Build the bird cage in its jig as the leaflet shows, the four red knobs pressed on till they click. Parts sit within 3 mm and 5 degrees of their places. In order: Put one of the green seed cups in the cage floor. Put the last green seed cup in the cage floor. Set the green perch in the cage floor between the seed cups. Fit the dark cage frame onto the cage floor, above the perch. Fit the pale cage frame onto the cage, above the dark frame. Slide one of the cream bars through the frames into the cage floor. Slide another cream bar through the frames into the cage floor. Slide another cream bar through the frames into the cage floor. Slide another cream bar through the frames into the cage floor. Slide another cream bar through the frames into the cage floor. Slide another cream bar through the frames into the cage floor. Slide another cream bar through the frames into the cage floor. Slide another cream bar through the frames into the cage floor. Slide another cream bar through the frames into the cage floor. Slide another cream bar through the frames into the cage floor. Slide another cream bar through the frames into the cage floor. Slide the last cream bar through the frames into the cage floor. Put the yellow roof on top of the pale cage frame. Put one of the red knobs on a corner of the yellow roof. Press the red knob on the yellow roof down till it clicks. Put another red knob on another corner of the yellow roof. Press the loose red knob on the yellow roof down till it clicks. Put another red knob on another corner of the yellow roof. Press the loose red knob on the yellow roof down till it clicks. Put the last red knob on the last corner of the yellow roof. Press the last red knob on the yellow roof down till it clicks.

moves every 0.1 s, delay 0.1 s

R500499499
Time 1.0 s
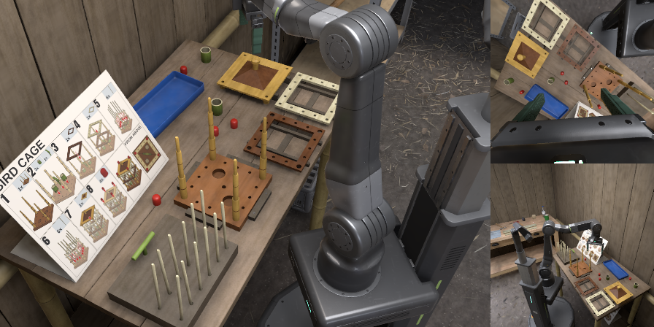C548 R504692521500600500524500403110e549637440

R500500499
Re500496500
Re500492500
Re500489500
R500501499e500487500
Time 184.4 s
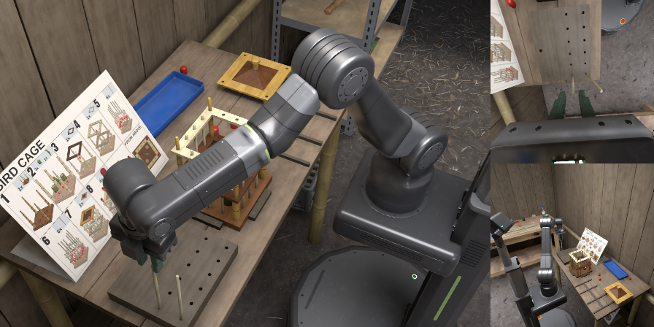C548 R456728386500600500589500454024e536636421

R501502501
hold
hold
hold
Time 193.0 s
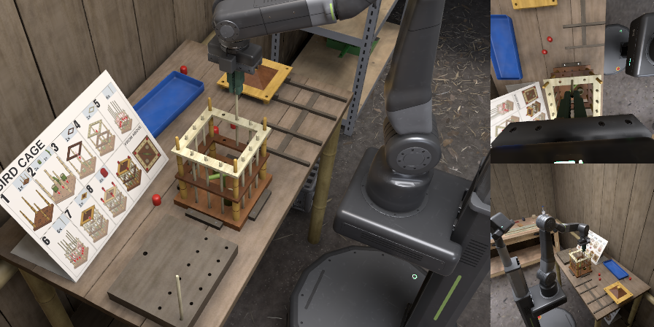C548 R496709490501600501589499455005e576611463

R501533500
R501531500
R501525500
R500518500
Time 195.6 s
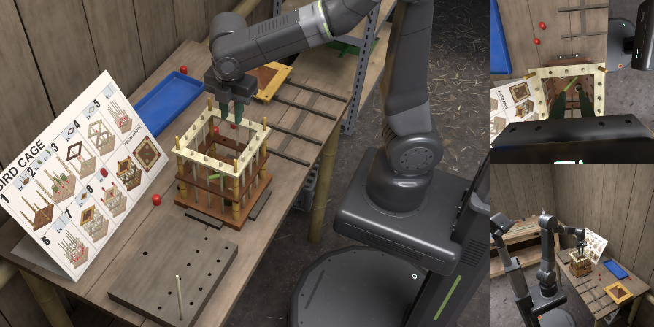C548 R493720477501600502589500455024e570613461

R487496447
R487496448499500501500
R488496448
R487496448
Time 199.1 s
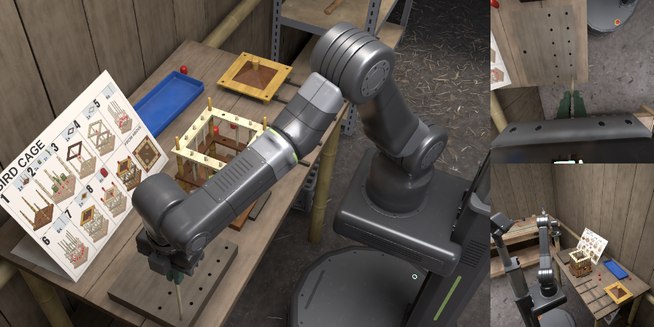C548 R468729380500600500589500455005e543632420

R500497501
R501491501
R501482501
R501474501
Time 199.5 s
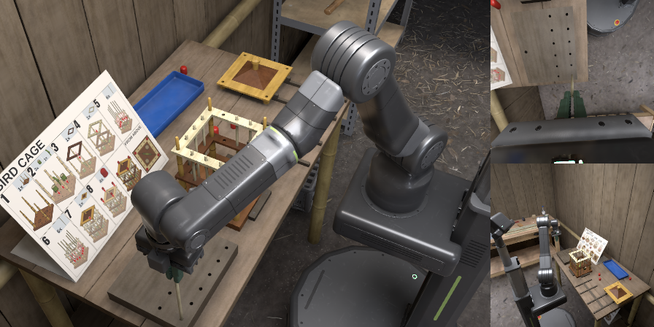C548 R468727380500600500589500455005e543632420

R501466503
R502458506
R503453513
R505452521
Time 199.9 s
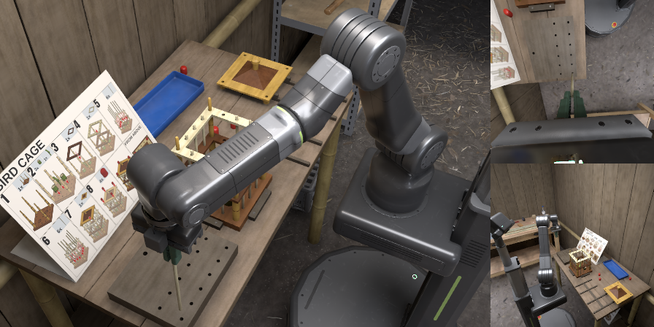C548 R469711382500600500589500455005e547628423

R506456531
R508462539
R509470546
R509478550
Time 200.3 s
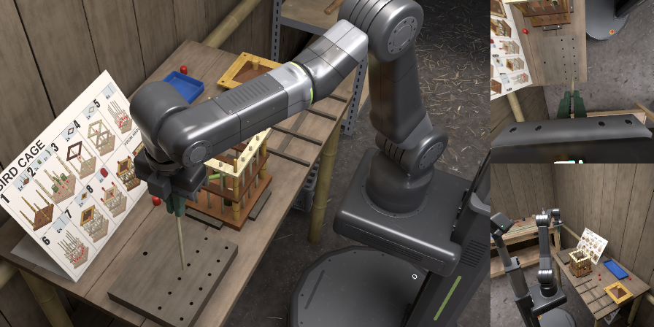C548 R471693396500600500589500455005e554622433

R510483553
R510484553
R510484553501500500500
R510484553
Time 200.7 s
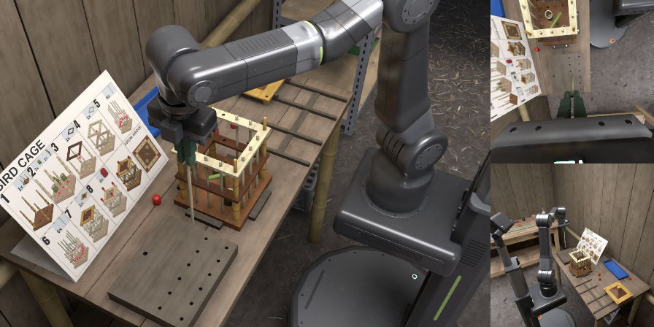C548 R475685419500600500589500455005e562616444

R510484553
R510484554501500499500
R510485554
R510485553
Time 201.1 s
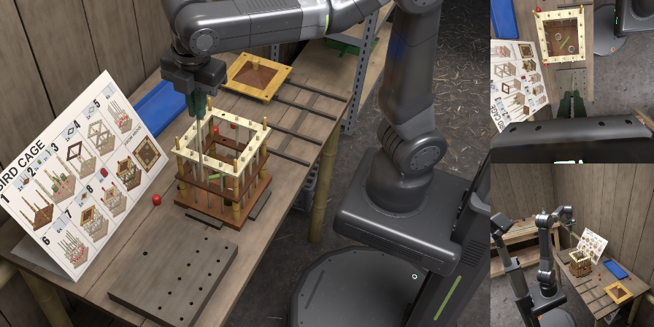C548 R479678443501600500589499455005e570613453

R510484553
R510484553
R509484553501501500500
R510484553
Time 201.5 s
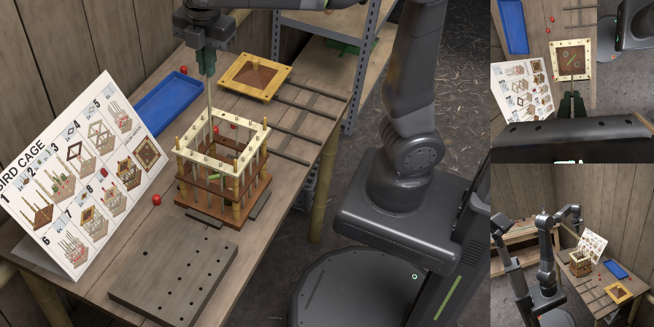C548 R483672466501600500589499455005e574612459

R509488551502500500500
R509493548
R507503539
R505517527
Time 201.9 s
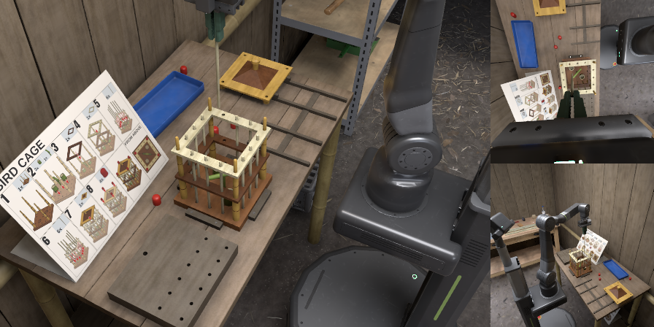C548 R487668487501600501589500454005e576611462

R503522514
R501518506
R501511501
R501505500
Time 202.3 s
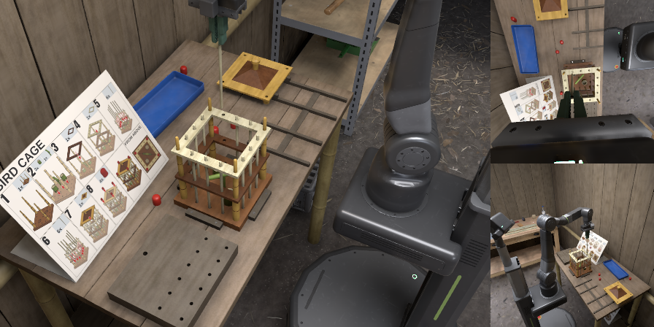C548 R487676493501600502589500454005e575611464

hold
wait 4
R500500499
hold
hold
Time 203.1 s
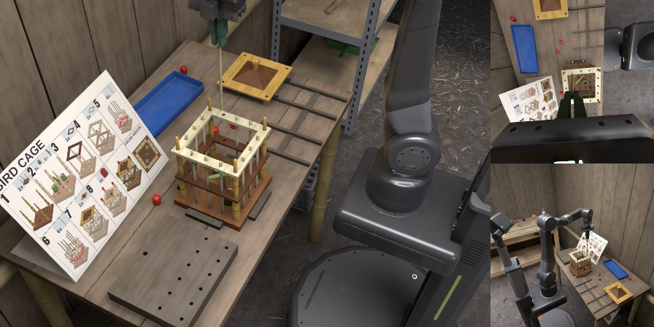C548 R487677493501600502589500454005e575611464

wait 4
R503502501
R504506503500500499500
R503508503
R501510501
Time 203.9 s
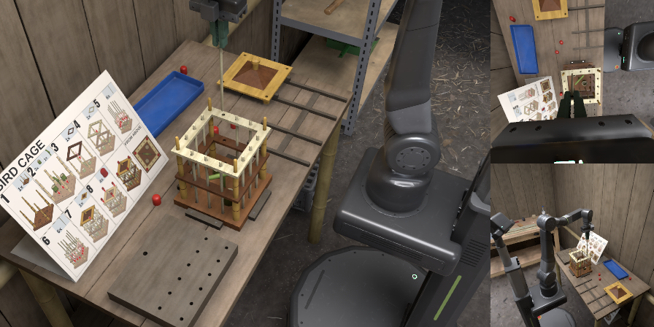C548 R488678494501600502589500454005e575611464

R501509500
R501508500
R501513500
R501521500
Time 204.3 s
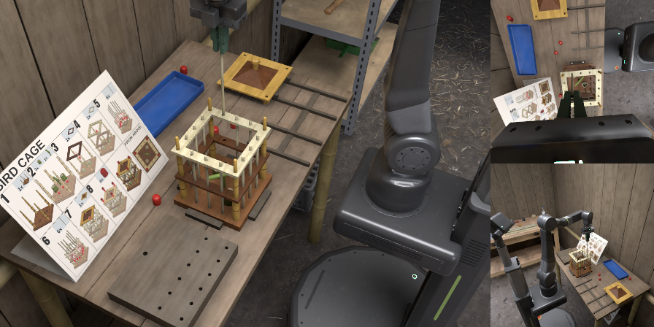C548 R488682494502600502589499454005e574612464

R501529500
R501534500
R501533500
R501529499
